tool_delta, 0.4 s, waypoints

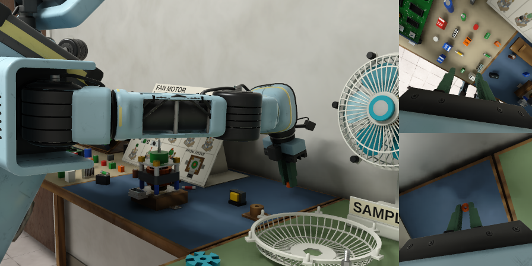R 244 330 1194, 21 97 15, 56 0 -83, 16. L -379 202 1405, 0 100 0, 88 1 -47, 47. Base. Camera 371, 0 17 99, 100 -1 0

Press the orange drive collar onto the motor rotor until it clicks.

R471480431500500500484 L500500500
